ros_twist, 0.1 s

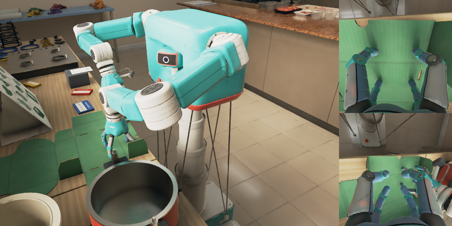R 321 -20 117, -7 43 -90, 70 66 26, 39, tips 0 -27 123, 26 0 123, 0 26 123, -27 0 123. L 377 105 15, 1 -1 -100, -67 74 -2, 95, tips 0 54 123, 55 0 123, 0 -54 123, -54 0 123. Base. Camera 563 896 607, -39 -77 -50, -88 47 -4

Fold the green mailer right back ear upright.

right_twist: {linear: {x: 0.158, y: -0.071, z: 0.000}, angular: {x: -0.21, y: -0.08, z: -0.13}}
right_gripper: {position: 0.040}
right_thumb: {thumb_x: 0.000, thumb_y: 0.000, thumb_z: 0.000}
right_index: {index_x: 0.000, index_y: 0.000, index_z: 0.000}
right_middle: {middle_x: 0.000, middle_y: 0.000, middle_z: 0.000}
right_ring: {ring_x: 0.000, ring_y: 0.000, ring_z: 0.000}
left_twist: {linear: {x: 0.033, y: 0.000, z: 0.114}, angular: {x: 0.00, y: 0.00, z: 0.00}}
left_gripper: {position: 0.093}
left_thumb: {thumb_x: 0.000, thumb_y: 0.000, thumb_z: 0.000}
left_index: {index_x: 0.000, index_y: 0.000, index_z: 0.000}
left_middle: {middle_x: 0.000, middle_y: 0.000, middle_z: 0.000}
left_ring: {ring_x: 0.000, ring_y: 0.000, ring_z: 0.000}
cmd_vel: {linear: {x: 0.000, y: 0.000}, angular: {z: 0.00}}
